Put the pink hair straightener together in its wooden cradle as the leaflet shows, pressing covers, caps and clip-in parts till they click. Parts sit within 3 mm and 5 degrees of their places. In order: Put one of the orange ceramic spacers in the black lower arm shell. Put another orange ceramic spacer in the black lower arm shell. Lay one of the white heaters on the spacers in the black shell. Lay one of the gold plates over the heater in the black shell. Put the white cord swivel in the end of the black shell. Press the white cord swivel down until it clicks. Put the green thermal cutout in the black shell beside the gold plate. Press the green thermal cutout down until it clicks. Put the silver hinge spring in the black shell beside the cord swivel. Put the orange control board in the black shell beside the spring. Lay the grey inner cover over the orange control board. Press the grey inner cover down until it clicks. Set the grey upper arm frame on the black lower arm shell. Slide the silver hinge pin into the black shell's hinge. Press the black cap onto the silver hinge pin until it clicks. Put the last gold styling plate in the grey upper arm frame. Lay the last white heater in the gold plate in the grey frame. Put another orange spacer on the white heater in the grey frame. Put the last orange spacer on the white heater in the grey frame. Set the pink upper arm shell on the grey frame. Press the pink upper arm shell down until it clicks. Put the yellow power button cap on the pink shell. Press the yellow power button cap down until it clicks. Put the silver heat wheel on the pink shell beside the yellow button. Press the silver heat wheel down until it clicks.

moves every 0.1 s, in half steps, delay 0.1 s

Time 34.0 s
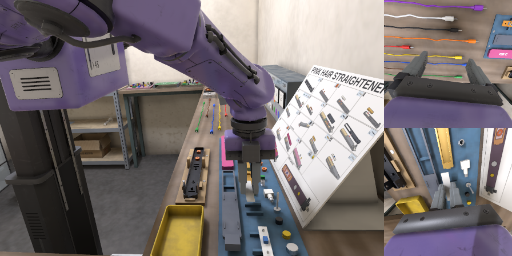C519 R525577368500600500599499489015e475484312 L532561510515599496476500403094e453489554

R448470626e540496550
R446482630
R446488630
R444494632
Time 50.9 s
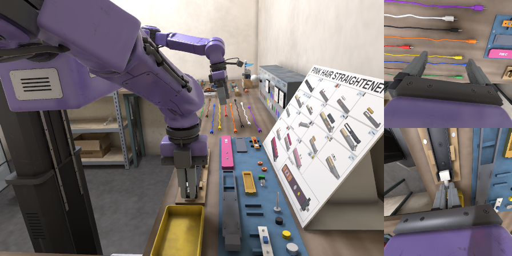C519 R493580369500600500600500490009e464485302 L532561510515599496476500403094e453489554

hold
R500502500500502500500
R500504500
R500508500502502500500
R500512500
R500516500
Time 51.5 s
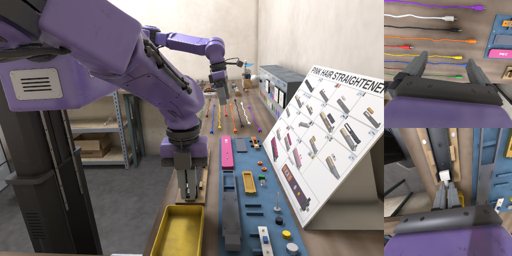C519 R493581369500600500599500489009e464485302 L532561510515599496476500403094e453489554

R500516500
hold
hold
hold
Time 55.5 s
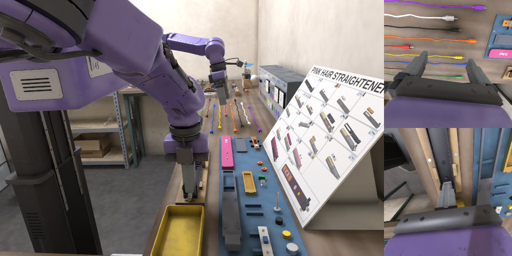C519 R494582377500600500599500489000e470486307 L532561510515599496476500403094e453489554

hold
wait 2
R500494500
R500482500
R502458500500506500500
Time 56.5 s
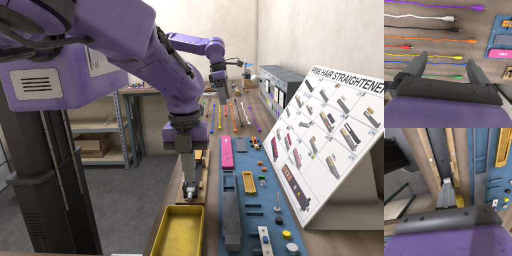C519 R495574377501600501598499482000e468484305 L532561510515599496476500403094e453489554

R532482511502548496500
R541488514504550496500
R547490516504550496520
R553494518504550496500
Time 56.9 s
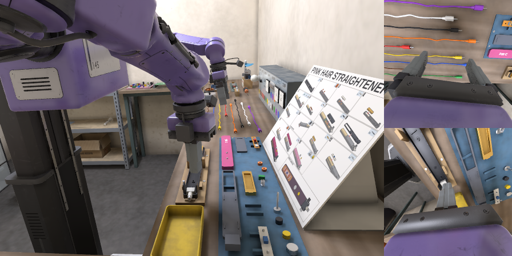C519 R499570379503600501590498457000e468484306 L532561510515599496476500403094e453489554

R557496521502550496500
R563500523502550494500
R567502525502550494500
R569504525504548494500
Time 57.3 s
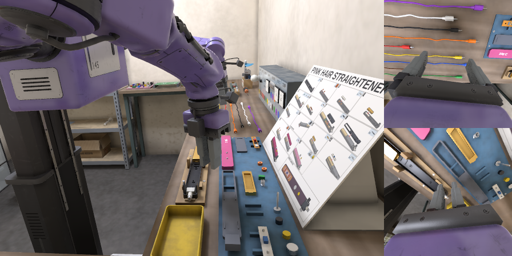C519 R508569382506600502574497433020e473485309 L532561510515599496476500403094e453489554

R569506525504548494500
R569508523504550496500
R569512523502550496500
R567514523502550496500
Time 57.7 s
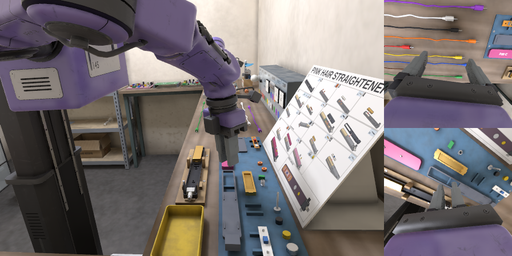C519 R520570386509600502553497415020e478487315 L532561510515599496476500403094e453489554

R565514523502550494500
R561516521502550494500
R557518519504548494500
R551518516504548494500
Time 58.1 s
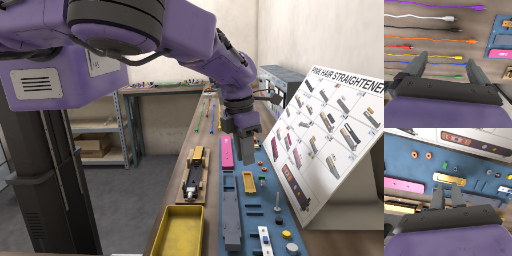C519 R531572390511599500526497404020e483490322 L532561510515599496476500403094e453489554

R543518514504548494500
R535520512502550494500
R528522509502548494500
R518526507502542494500
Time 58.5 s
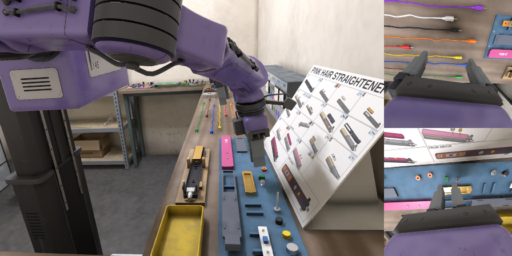C519 R538576393513599498499498400020e486494328 L532561510515599496476500403094e453489554

R510528502502534496500
R504522500
hold
hold
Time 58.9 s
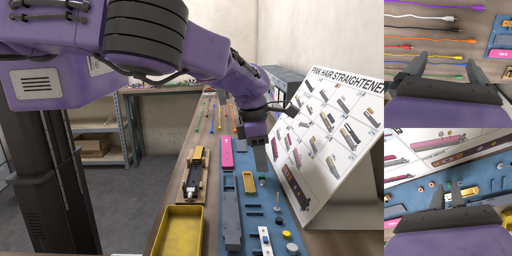C519 R541580394515599496478500402020e487497330 L532561510515599496476500403094e453489554

hold
hold
R498506498500496500500
R498514496500494500500
R496524496500494500500
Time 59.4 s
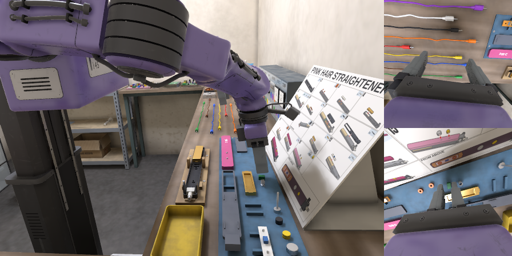C519 R541581393515599496478500402020e487498330 L532561510515599496476500403094e453489554

R498528498
R500524498
R500516500
hold
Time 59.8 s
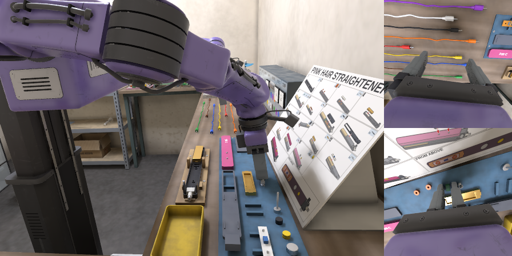C519 R540585393515599497480500402020e487500331 L532561510515599496476500403094e453489554

hold
hold
R500500500500500500497
hold
R500500500500500500497
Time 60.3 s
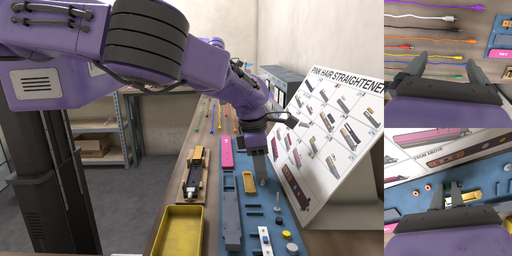C519 R540585393515599497480500402017e487500331 L532561510515599496476500403094e453489554

R500500500500500500497
R500500500500500500497
R500500500500500500497
R500500500500500500497
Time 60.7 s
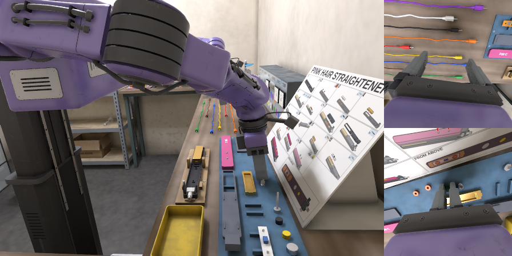C519 R540585393515599497480500402011e487500331 L532561510515599496476500403094e453489554

R500500500500500500497
hold
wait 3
R484468509510498498500e487496473
R465438518518496497500
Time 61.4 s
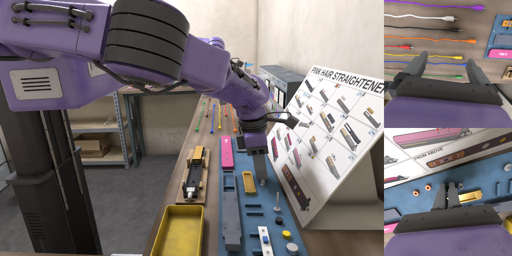C519 R540585393515599497480500402009e487500331 L532561510515599496476500403094e453489554

R434424533524494495500
R408432544526494495500
R387448553526494495500
R377460556526494497500
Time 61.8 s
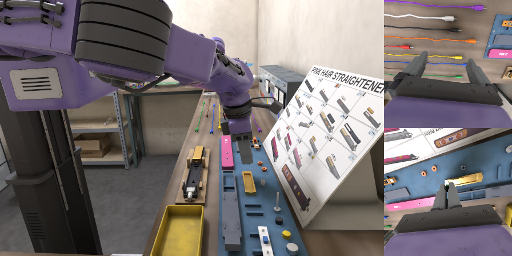C519 R530574398518598510483513402009e483498323 L532561510515599496476500403094e453489554

R373472558526494497500
R371482558528494497500
R383504557532494497500
R400524549532492495500
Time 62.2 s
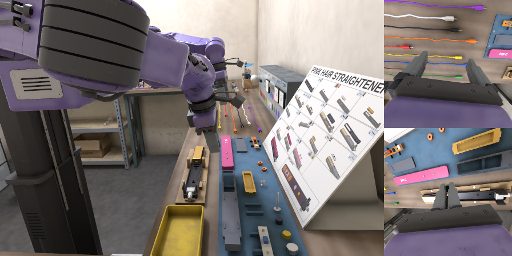C519 R509570408520595525487528405009e477499315 L532561510515599496476500403094e453489554

R432544533524494497500
R465552516514496499500e476546491
R486542507
hold
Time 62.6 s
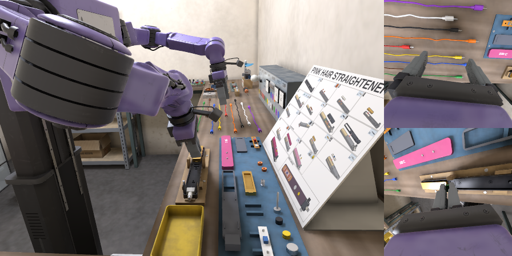C519 R499576413520590538490540409009e472506312 L532561510515599496476500403094e453489554

hold
hold
hold
R500502498
R502506498
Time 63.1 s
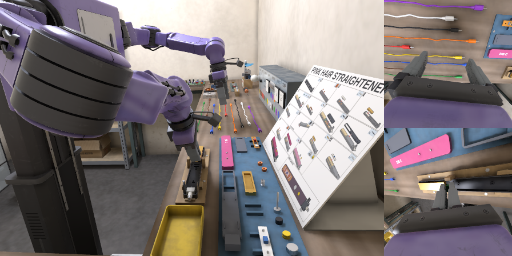C519 R498578413520590538490541409009e471509312 L532561510515599496476500403094e453489554

R502512498
R500516498
R500520500
R500520500
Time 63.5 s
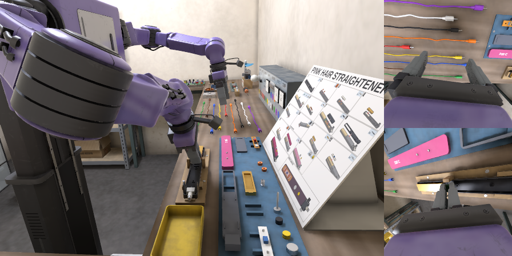C519 R499580413520590538490541409009e471509312 L532561510515599496476500403094e453489554

R500514500
hold
R500504498
hold
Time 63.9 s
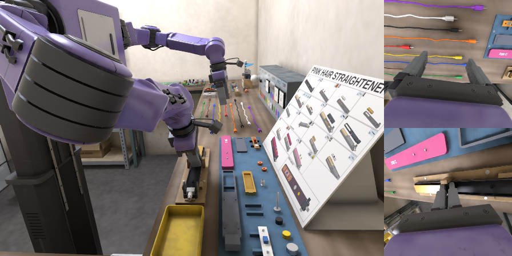C519 R499582413520590538490541409009e471510312 L532561510515599496476500403094e453489554

hold
R500502498500500500504
hold
hold
R500500500
